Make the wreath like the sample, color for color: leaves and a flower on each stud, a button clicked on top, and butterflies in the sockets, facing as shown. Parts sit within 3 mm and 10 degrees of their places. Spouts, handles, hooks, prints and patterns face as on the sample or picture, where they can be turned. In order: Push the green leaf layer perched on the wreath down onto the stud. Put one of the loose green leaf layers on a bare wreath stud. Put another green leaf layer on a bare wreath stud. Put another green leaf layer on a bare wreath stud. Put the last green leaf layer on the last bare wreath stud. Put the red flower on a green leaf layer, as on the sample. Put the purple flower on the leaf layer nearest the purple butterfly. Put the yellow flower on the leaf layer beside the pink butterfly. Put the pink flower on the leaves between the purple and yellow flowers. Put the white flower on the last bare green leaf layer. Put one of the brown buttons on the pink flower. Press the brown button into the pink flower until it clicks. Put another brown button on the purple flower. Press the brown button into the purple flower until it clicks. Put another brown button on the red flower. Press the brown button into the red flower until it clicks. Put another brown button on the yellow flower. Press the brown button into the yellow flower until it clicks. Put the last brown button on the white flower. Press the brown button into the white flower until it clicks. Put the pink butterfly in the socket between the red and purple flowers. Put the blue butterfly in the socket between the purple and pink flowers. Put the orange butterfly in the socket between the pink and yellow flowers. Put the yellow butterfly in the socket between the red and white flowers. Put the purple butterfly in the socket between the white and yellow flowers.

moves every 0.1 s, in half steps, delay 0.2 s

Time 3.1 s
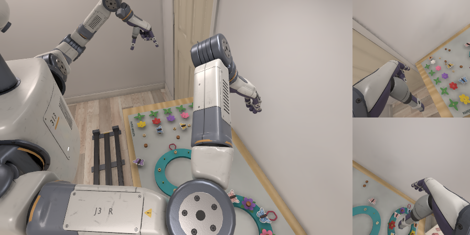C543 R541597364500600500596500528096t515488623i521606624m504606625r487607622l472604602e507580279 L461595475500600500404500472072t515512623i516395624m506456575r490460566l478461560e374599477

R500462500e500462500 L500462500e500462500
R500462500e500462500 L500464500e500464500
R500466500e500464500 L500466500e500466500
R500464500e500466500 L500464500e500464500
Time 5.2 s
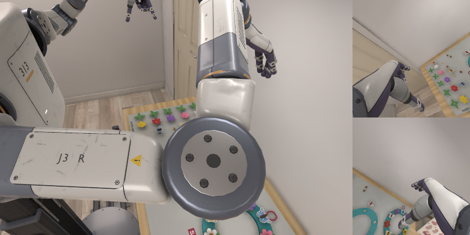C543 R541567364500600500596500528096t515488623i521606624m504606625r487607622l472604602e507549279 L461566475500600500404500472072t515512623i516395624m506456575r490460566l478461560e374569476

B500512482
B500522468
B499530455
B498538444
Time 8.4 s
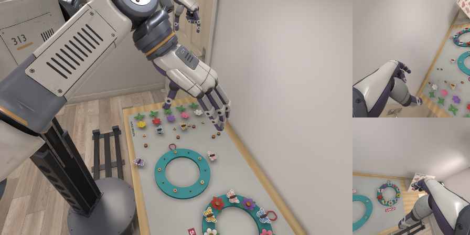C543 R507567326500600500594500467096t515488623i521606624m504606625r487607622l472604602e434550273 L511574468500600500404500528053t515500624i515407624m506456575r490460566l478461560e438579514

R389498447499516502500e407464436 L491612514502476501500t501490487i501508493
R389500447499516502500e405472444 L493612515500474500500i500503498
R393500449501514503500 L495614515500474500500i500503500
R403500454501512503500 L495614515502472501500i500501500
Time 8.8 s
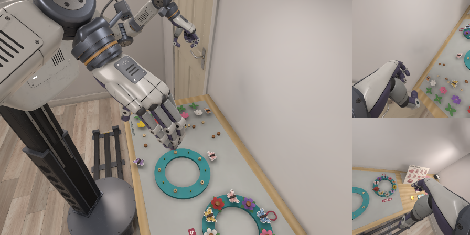C543 R483567314501600500590499457096t515488623i521606624m504606625r487607622l472604602e418546261 L509599471500600500401500512028t516483608i516425608m506456575r490460566l478461560e428596509

R424498463499508502500 L496614513503472499500t500496500i501504499m500500498r500499499l501500498
R447500475499506502500 L494612513501470498500t500499500i500502499m500500499l501500499
R473500485 L495616515500470500500t500496500i501504499m500500498r500500498l500500498
R491500495 L495614515500470500500t500499500i499498501m500500501r500500501l500500501
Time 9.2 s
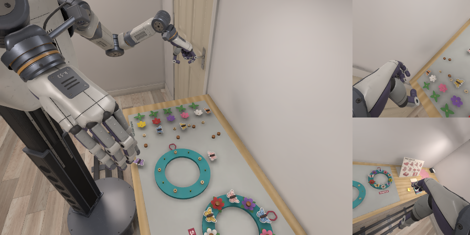C543 R466567306501600500587499451096t515488623i521606624m504606625r487607622l472604602e401545252 L508622474500600500400500493023t516480606i517428607m506456574r490460566l479461559e417608503

L495616515502472501500t500499500i500498501r500500501
L496614513502472501500t500501500
L496612513500472500500i500499500
L494612513501474498500
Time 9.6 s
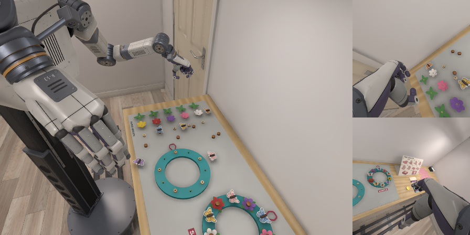C543 R464567305500600500587500450096t515488623i521606624m504606625r487607622l472604602e397545251 L507644477500600500404500473021t516478606i517427608m506456574r490460566l479461560e407617494

L493614515501476498500e477528453
L493612515500478500500e486524453
L496612511500480500500e494524454
L498606508500482500500
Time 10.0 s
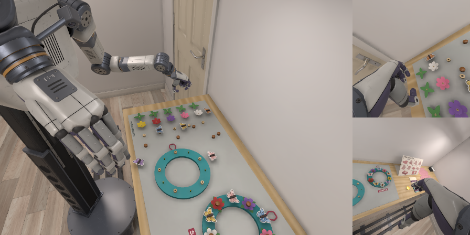C543 R463567305500600500587500450096t515488623i521606624m504606625r487607622l472604602e398545251 L506667480500600500410500456023t516479606i517427608m506456575r490460566l479461560e402624485

L499588504502488501500
L499562502503492499500
L498534499
hold
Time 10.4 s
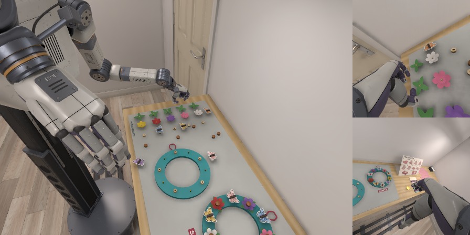C543 R464567305500600500587500450096t515488623i521606624m504606625r487607622l472604602e398545251 L505686481499600500415500447023t516479606i517427608m506456575r490460566l479461560e402628476

hold
hold
L501514503497502501500
L502528501
L502536501
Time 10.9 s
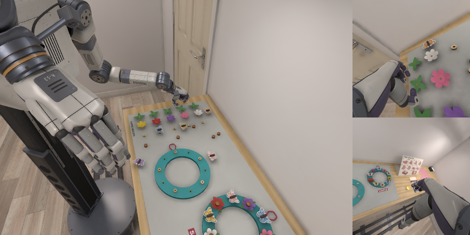C543 R464567305500600500587500450096t515488623i521606624m504606625r487607622l472604602e398545251 L505689481500600500416501446023t516479606i517427608m506456575r490460566l479461560e402629474

L500534500
L500530500
L500524500
L500514500
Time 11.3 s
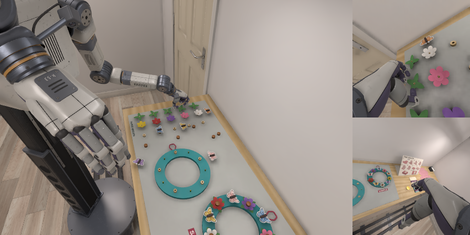C543 R464567305500600500587500450096t515488623i521606624m504606625r487607622l472604602e398545251 L505695481500600499415499447023t516479606i517427608m506456575r490460566l479461560e403629473

L500506500
hold
hold
Lt501495500i501505500
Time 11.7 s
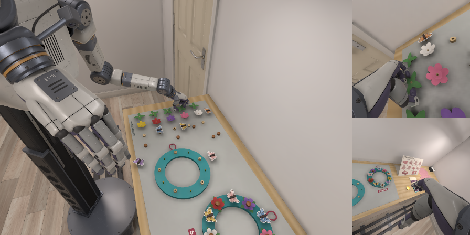C543 R464567305500600500587500450096t515488623i521606624m504606625r487607622l472604602e398545251 L505698481500600499415499447023t516479606i517427608m506456575r490460566l479461560e404630472

hold
Li501505500
Li500504500
Lt500499500i500503500
Lt500503500i500501500
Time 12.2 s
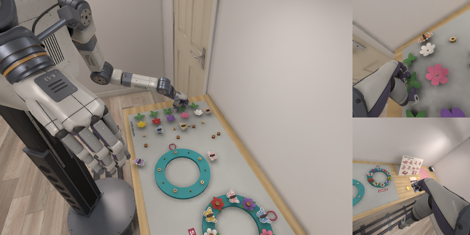C543 R464567305500600500587500450096t515488623i521606624m504606625r487607622l472604602e398545251 L505698481500600499415499447016t517475606i518432608m506456575r490460566l479461560e404630472

Lt500502500i500501500m500500499r500500499l500500499
Lt500501500i500502500
L500498500t500499500m500500498r500500498
L500492500t500496500i500501500m500500501r500500501
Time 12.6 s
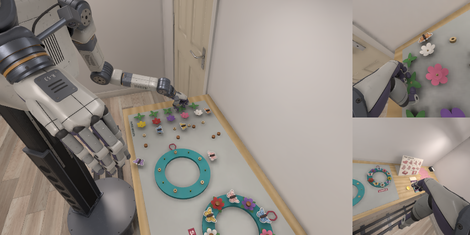C543 R464567305500600500587500450096t515488623i521606624m504606625r487607622l472604602e398545251 L505698481500600499415499447016t517476606i518434608m506456574r490460566l479461560e404630472

L500488500t500499500m500501500r500500501
L500490500r500500499
Lt500499500m500500501r500500501l501500501
Lt500499500m500499500r500500499l501500500
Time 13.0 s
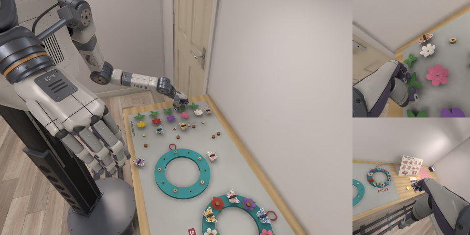C543 R464567305500600500587500450096t515488623i521606624m504606625r487607622l472604602e398545251 L505697481500600499415500447013t517474606i518435608m506456574r490460566l478461559e403630472

L501492498
L502470492500504500500m500500499l500500499
L505448477500508500500
L512442443500514500500m500500499r500500499
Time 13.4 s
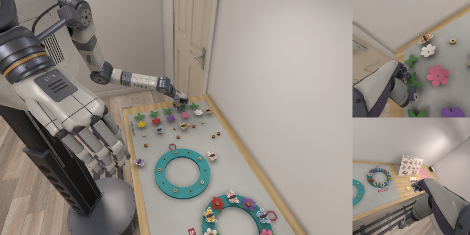C543 R464567305500600500587500450096t515488623i521606624m504606625r487607622l472604602e398545251 L505696481500600499415499447012t517473606i518435608m506456574r490460565l479461559e403630472

L518452411500518500500
L525472390500524500500
L530488381500528500500
L530498380500530500500
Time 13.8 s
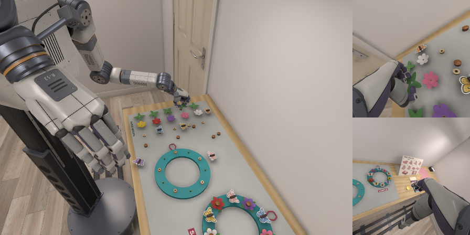C543 R463567305500600500587500450096t515488623i521606624m504606625r487607622l472604602e398545251 L507686471500600500411500454012t517473606i518435608m506456573r490460565l479461558e403630472

L528500379500532500500
L525500382500534500500e541506476
L525500382500534500500
L527500383498536499500
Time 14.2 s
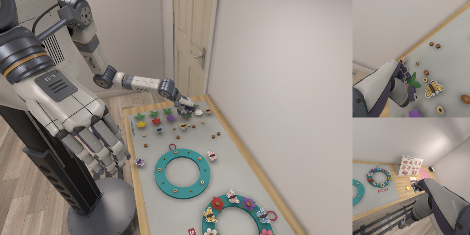C543 R464567305500600500587500450096t515488623i521606624m504606625r487607622l472604602e398545251 L513685448500600500404500472012t517473606i518435608m506456573r490460564l479461558e410632466

L528500379498536499500
L528500379500536500500
L526500380500534500500
L527500383500534500500
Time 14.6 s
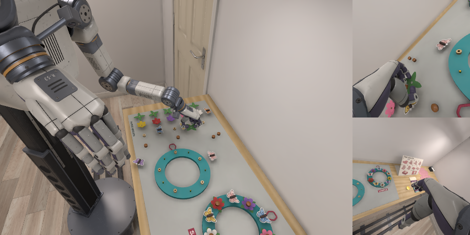C543 R464567305500600500587500450096t515488623i521606624m504606625r487607622l472604602e398545251 L519685425500600500400500496012t517473606i518435608m506456573r490460564l479461558e419633460

L526500380498532499500
L528498381498530499500e569484461
L526500380498528499500e578476466
L529504385500526500500e586466467
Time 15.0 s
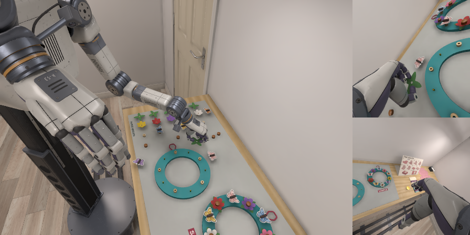C543 R464567305500600500587500450096t515488623i521606624m504606625r487607622l472604602e398545251 L524685401500600501402500519012t517473606i518435608m506456573r490460564l479461558e430632450

L524510394500520500500e577466462
L519518420498514499500e555474459
L510522449e529484463
L504516476e509494478
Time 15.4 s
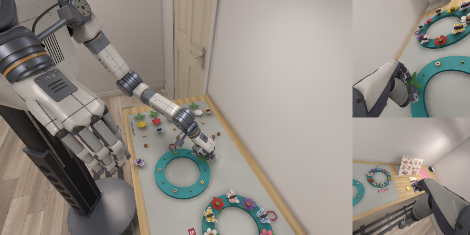C543 R464567305500600500587500450096t515488623i521606624m504606625r487607622l472604602e398545251 L529686378500600501407500536012t517473606i518435608m506456573r490460564l479461558e446627443

hold
hold
hold
L504522501
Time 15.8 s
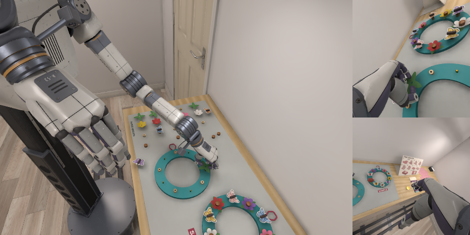C543 R464567305500600500587500450096t515488623i521606624m504606625r487607622l472604602e398545251 L531689371500600500408500539012t517473606i518435608m506456573r490460564l479461558e450625438

L506542500500502500500
L504544499
L502532501
L499516502
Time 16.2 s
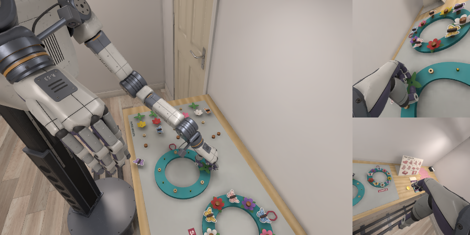C543 R464567305500600500587500450096t515488623i521606624m504606625r487607622l472604602e398545251 L531692371500600500408500539012t517473606i518435608m506456573r490460564l479461558e450624436

hold
hold
hold
hold
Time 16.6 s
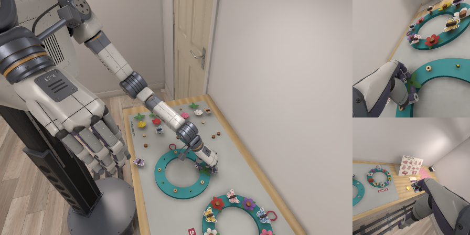C543 R464567305500600500587500450096t515488623i521606624m504606625r487607622l472604602e398545251 L532697371500600500408500540012t517473606i518435608m506456573r490460564l479461558e451624435

hold
L500498500t500503501i500497500m500500501r500500501
Lt499505500i499493500l500500501
L500494500t500506501i499492500m500500502r500500502
L500478500t499504500r500500501
L501458504t500502500
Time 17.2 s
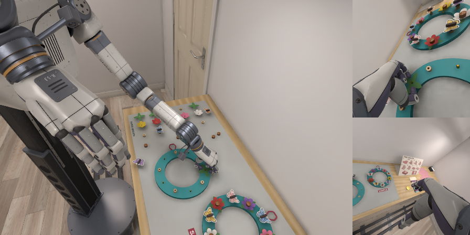C543 R464567305500600500587500450096t515488623i521606624m504606625r487607622l472604602e398545251 L532696371500600500408500540018t517477607i517431608m506456573r490460565l479461559e451624435

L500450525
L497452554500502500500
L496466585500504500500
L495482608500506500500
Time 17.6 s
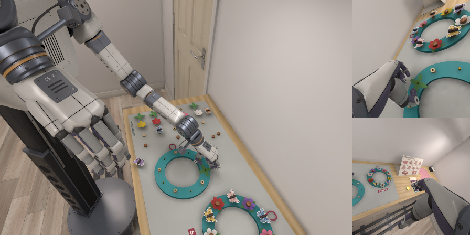C543 R464567304500600500587500450096t515488623i521606624m504606625r487607622l472604602e398545251 L532689374500600500408500540023t517479607i517427608m506456574r490460566l478461559e450625438

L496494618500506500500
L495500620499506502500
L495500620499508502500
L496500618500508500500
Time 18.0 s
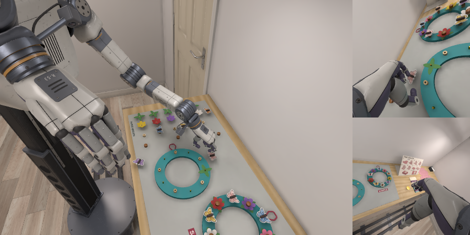C543 R464567305500600500587500450096t515488623i521606624m504606625r487607622l472604602e398545251 L530685395501600500410501543023t517479607i517427608m506456574r490460566l478461559e447625456

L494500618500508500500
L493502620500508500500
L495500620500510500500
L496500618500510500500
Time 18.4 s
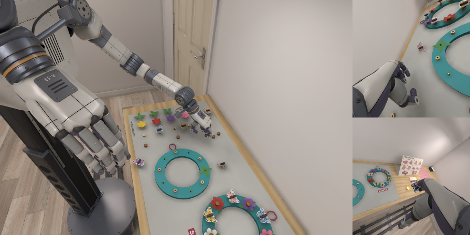C543 R464567305500600500587500450096t515488623i521606624m504606625r487607622l472604602e398545251 L529685418500600500412500548023t517479607i517427608m506456574r490460566l478461559e443620475

L496500618500508500500
L493502620501508503500
L496500618499508502500
L496500618500508500500
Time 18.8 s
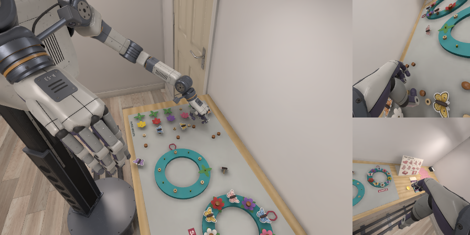C543 R464567305500600500587500450096t515488623i521606624m504606625r487607622l472604602e398545251 L528685442501600500415501553023t517479607i517427608m506456574r490460566l478461559e441610491

L495500620500508500500
L494502618500508500500
L495504614500506500500
L495508608500506500500
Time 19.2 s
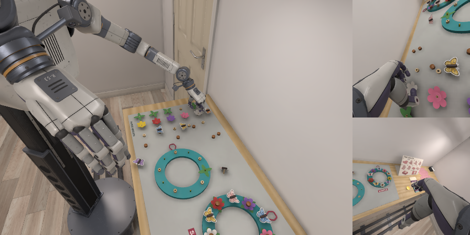C543 R464567305500600500587500450096t515488623i521606624m504606625r487607622l472604602e398545251 L527685466500600500419500558023t517479607i517427608m506456574r490460566l478461559e439601501

L495516587
L496524558
L498520527
L501508509
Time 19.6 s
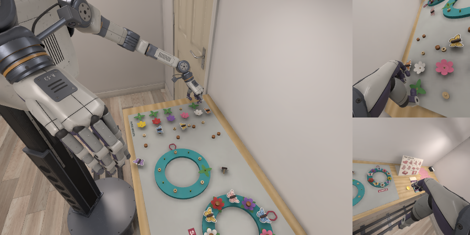C543 R464567305500600500587500450096t515488623i521606624m504606625r487607622l472604602e398545251 L526687485500600500420500561023t517479607i517427608m506456574r490460566l478461559e437600503

hold
hold
hold
L502526501500502500500
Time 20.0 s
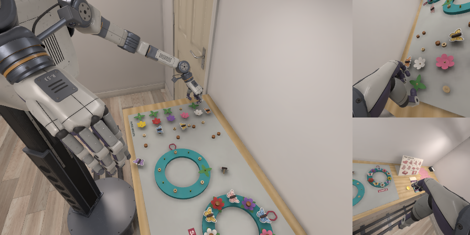C543 R464567305500600500587500450096t515488623i521606624m504606625r487607622l472604602e398545251 L526689487500600500420500561023t517479607i517427608m506456574r490460566l478461559e437602501

L504550499
L506554496500502500500
L505534497
L502516501
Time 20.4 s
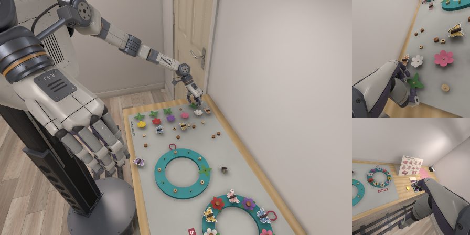C543 R463567305500600500587500450096t515488623i521606624m504606625r487607622l472604602e398545251 L526695487500600500421500561023t517479607i517427608m506456574r490460566l478461559e439605497

hold
hold
hold
hold
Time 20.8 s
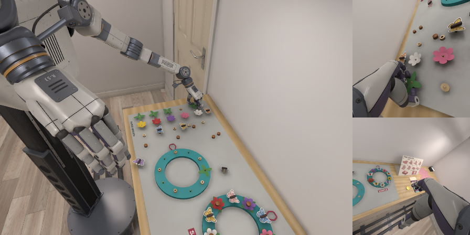C543 R464567305500600500587500450096t515488623i521606624m504606625r487607622l472604602e398545251 L527698487500600500421500562023t517479607i517427608m506456574r490460566l478461559e441608493

Lt501494500i501505500
hold
Li500505500
Li500505500
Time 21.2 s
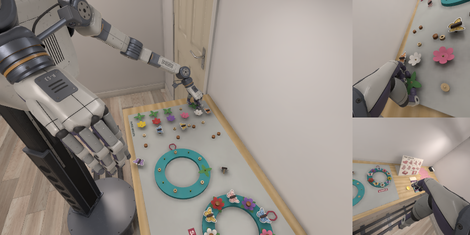C543 R464567305500600500587500450096t515488623i521606624m504606625r487607622l472604602e398545251 L527698487500600500421500562019t517477607i517429608m506456574r490460566l478461559e441608493

Lt499503499i500501499m500500499
Lr500500499l501500499
L500498500t499501499i500501499m500500498
L500492500
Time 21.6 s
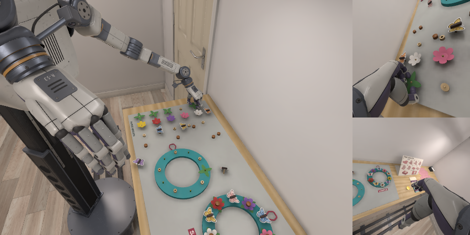C543 R463567305500600500587500450096t515488623i521606624m504606625r487607622l472604602e398545251 L527698487500600500421500562016t517475606i517433608m506456574r490460566l478461559e441608493

L498482499t500499500r500500499
L498472499t501496501i500501501m500500502r500500501l500500501
L500476500t500500501m500500501
L500488500t500499500m500500502
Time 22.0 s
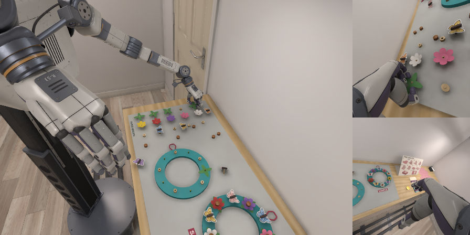C543 R464567305500600500587500450096t515488623i521606624m504606625r487607622l472604602e398545251 L526696487500600500421500562015t517476606i517434607m506456572r490460565l479461559e440607495

hold
Lt500499500
Li500501500m500500499
L498484493r500500499l500500499
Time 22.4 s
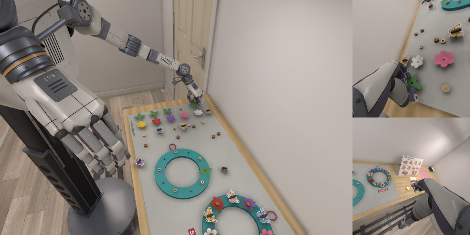C543 R464567305500600500587500450096t515488623i521606624m504606625r487607622l472604602e398545251 L526694487500600500421500562014t517474606i517434608m506456574r490460566l479461559e439605497

L498460480m499500500l500501500
L493452451500498500500t500499499i500501499m500500499l500500499
L488460414500496500500
L482478387500496500500t500498500i500499500m500500501r500500501l500500501
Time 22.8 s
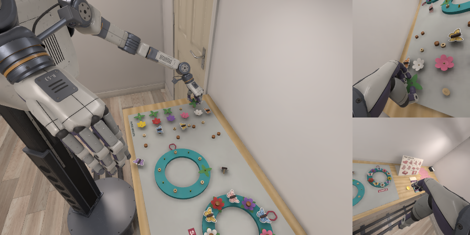C543 R464567305500600500587500450096t515488623i521606624m504606625r487607622l472604602e398545251 L526689484500600500421500562013t517473607i517435608m506456574r490460565l479461559e438603500

L483488377500494500500i500499500
L484496386
L491498430497496501500
L496500473
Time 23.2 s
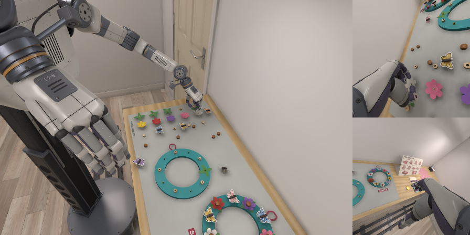C543 R464567305500600500587500450096t515488623i521606624m504606625r487607622l472604602e398545251 L523685463500600501419500559011t517472607i518434608m506457574r490460566l478461560e436599504

hold
hold
R500502500 L500498500500500500500
R501506498e500506500 Le501502504
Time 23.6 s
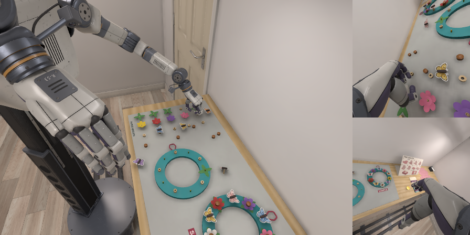C543 R464567305500600500587500450096t515488623i521606624m504606625r487607622l472604602e398545251 L522685457500600500419500558011t517471607i518434608m506457574r490460566l478461560e437600502

R501514498e500514500 Le500506506
R500522500e500522500 Le499510510
R499528502e500528500 Le500512513
R499534502e500536500 Le499514516
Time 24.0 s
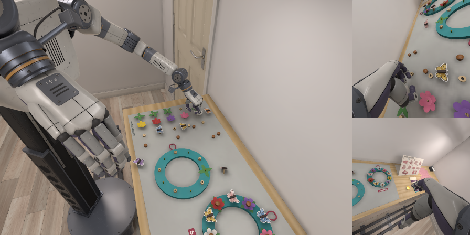C543 R464568305500600500587500450096t515488623i521606624m504606625r487607622l472604602e397546251 L522684457500600500419500558011t517471607i518434608m506457574r490460566l478461560e437601503

R500540500e500540500 L501498503e499516516
R501542498e500542500 Le499516516
R501544498e500542500 Le501516517
R500544500e500544500 Le501518517
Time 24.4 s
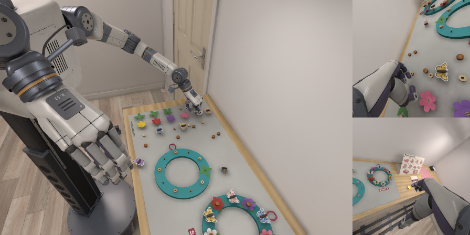C543 R464576305500600500587500450096t515488623i521606624m504606625r487607622l472604602e398553251 L522684457500600500419500558011t517471607i518434608m506457574r490460566l478461560e436604506

R500542500e502544501 L500500500e501518515
R500536500e502540501 Le500516513
R500532500e502532501 Le501512511
R500526500e500526500 L500502500e501510509
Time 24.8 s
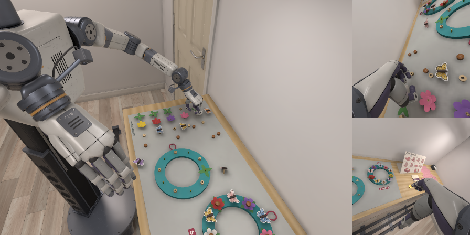C543 R464585305500600500587500450096t515488623i521606624m504606625r487607622l472604602e397562251 L522684457500600500419500558011t517471607i518434608m506457574r490460566l478461560e436607509

R500520500e500518500 Le502508507
Re500510500
R500504500
hold
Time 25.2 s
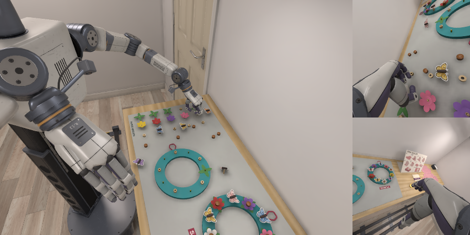C543 R464589305500600500587500450096t515488623i521606624m504606625r487607622l472604602e398567251 L522685457500600500419500558011t517471607i518434608m506457574r490460566l478461560e437609511

hold
hold
L506496521500488500500t500504500i499497500
L512492540500474500500
L516490554500454500500t500503500
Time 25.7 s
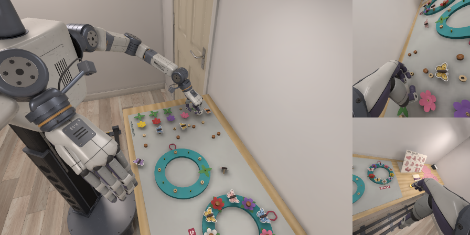C543 R464590305500600500587500450096t515488623i521606624m504606625r487607622l472604602e398568251 L522685457500600500419500558011t517471607i518434608m506457574r490460566l478461560e437609511

R499500502 L514492553500438500500i500499500
L514492549501430498500
L513494544501428498500e473548485
L512498542501428498500
